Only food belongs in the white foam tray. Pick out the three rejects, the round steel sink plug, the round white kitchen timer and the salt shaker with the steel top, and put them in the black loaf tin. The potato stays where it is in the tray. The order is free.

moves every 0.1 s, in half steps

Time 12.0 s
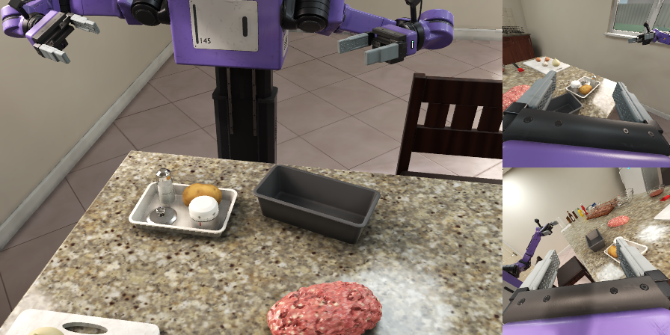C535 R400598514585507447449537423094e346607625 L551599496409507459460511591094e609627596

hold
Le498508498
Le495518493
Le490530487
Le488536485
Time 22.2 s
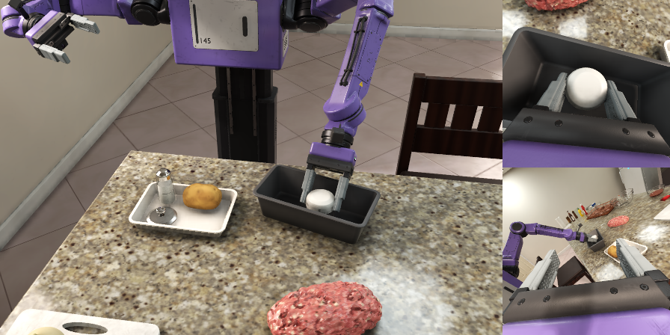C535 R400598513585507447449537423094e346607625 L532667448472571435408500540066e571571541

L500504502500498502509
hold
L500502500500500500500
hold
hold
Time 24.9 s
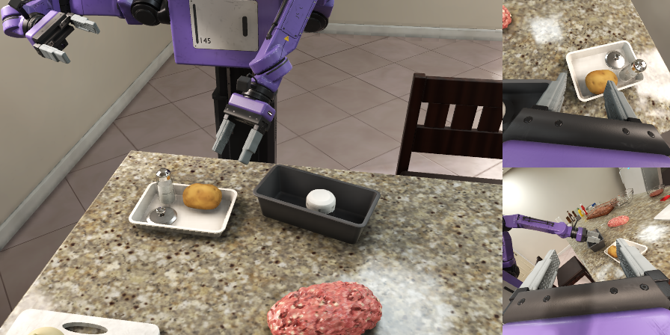C535 R400598513585507447449537423094e346607625 L484645464458571443420501560062e541551549

L364492542500520502500
L372496537500518502500
L383500532500516502500
L408508520500512500500
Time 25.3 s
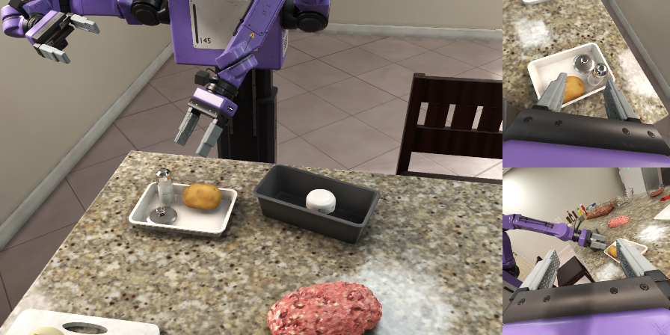C535 R400598514585507447449537423094e346607625 L460644472451571449427500569062e528552550

L437510510500508500500
L466510502
hold
hold
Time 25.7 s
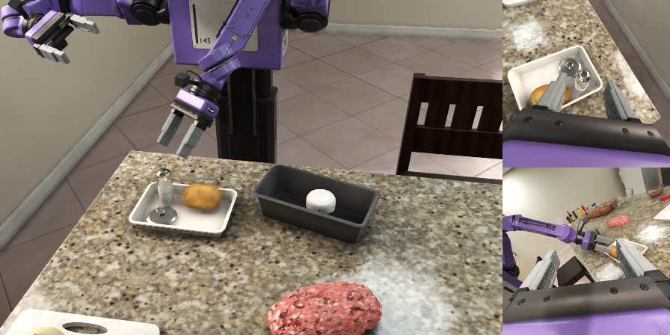C535 R400598513585507447449537423094e346607625 L451645473450571450430500571062e522554550

hold
hold
hold
L495512493
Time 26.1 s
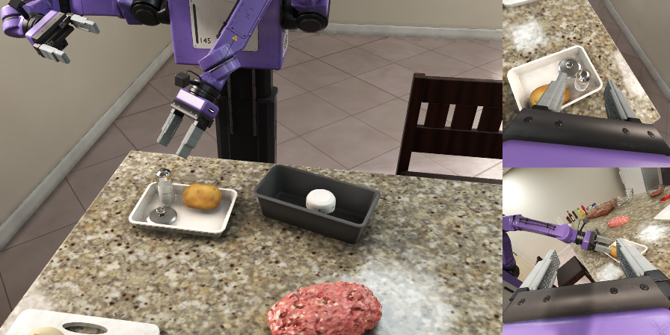C535 R400598514585507447449537423094e346607625 L451645473450571450430500571062e523554549

L490526483
L480544472
L473554467
L471556467
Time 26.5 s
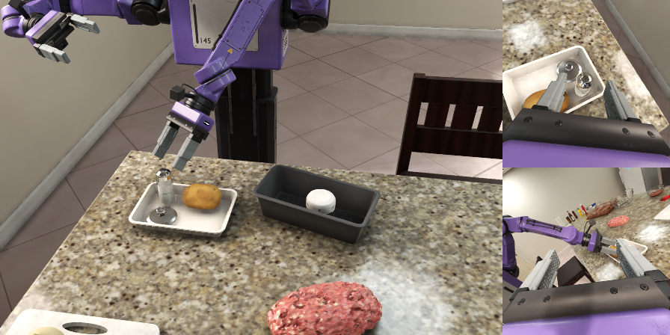C535 R400598513585507447449537423094e346607625 L448652469450571451430500571062e520559545

L474550473
L483534482
L490522489
L495512495
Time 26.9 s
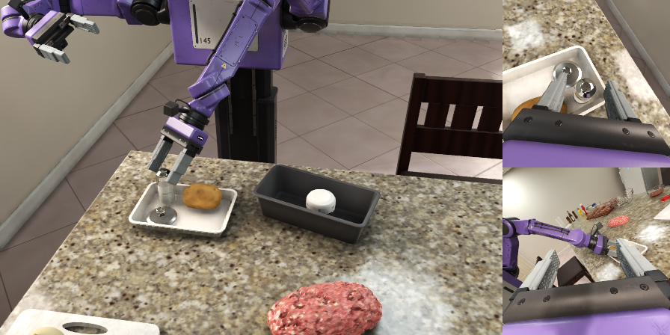C535 R400598513585507447449537423094e346607625 L445658466450571451430500571062e517565541

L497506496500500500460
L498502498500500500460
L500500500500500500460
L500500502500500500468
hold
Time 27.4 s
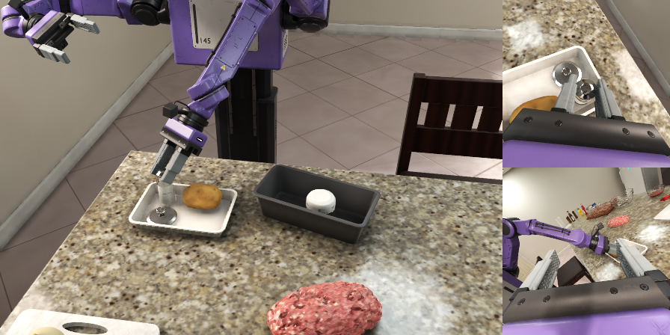C535 R400598513585507447449537423094e346607625 L445659466450571450430500571032e516566540

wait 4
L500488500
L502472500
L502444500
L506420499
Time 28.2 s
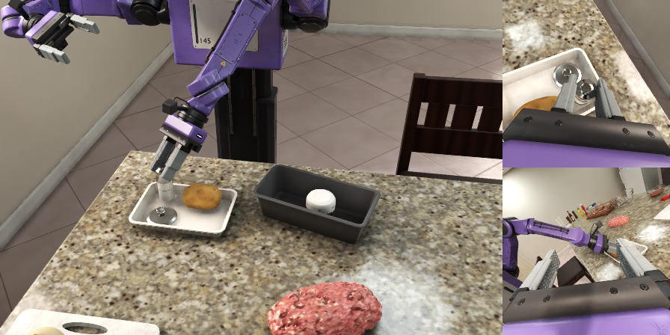C535 R400598513585507447449537423094e346607625 L445655466450571450430500571033e516564542

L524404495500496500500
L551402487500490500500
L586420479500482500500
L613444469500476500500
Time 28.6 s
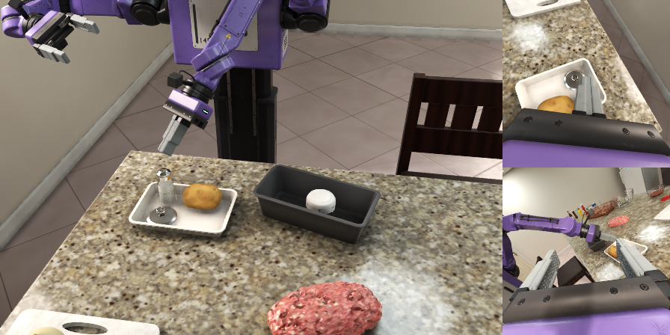C535 R400598514585507447449537423094e346607625 L449642465451571449428500569000e517555551

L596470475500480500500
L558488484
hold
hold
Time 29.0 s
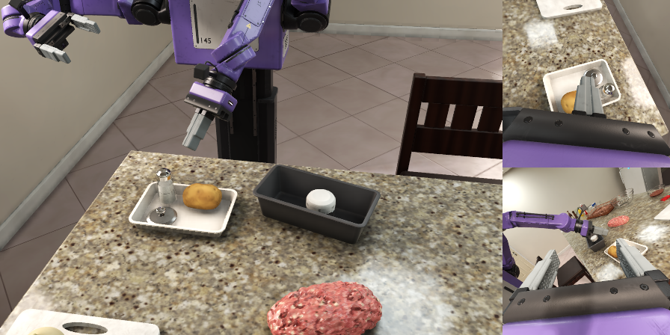C535 R401597513585507447449537423094e346607625 L464636461456570444421500561000e521551553

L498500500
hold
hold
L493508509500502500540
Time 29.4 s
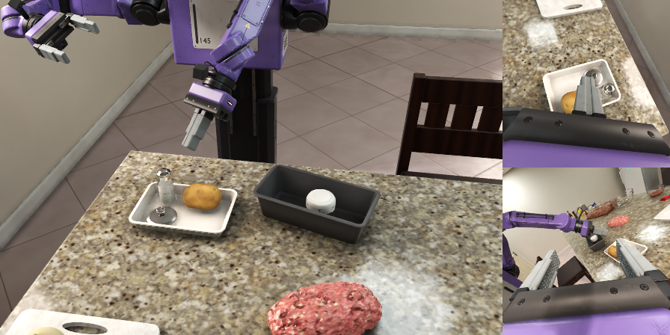C535 R400598514585507447449537423094e346607625 L463636461457571444421500561000e521551553

L481520521500506500540
L461540539500514500540
L444556552500518500522
L436570551500520500500
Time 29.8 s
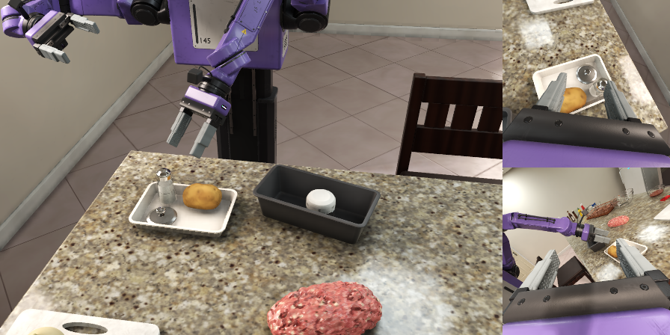C535 R400598514585507447449537423094e346607625 L458641466454571447425500566062e522553551

L436574537500516500500
L447574511500512500500
L456568490
L469558478
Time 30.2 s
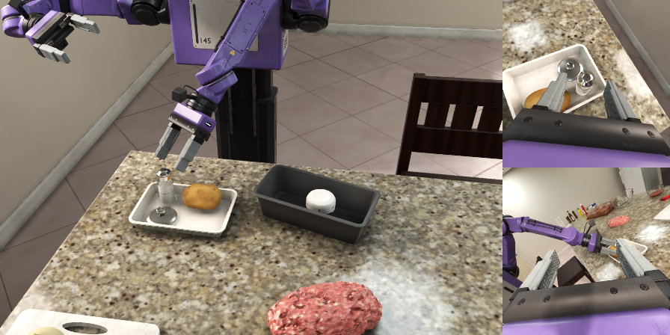C535 R400598514585507447449537423094e346607625 L449653469450571450430500572062e520560544

L475546477
L484532484
L489520489
L495510493
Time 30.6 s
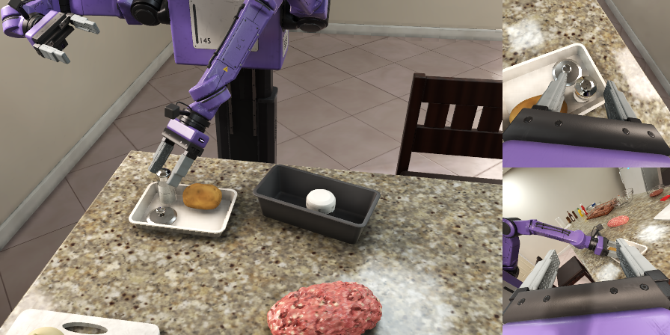C535 R400598513585507447449537423094e346607625 L445660466449571451430500572062e517566540

L497506496500500500460
L500502498500500500460
L500500500500500500460
L500498502500500500490
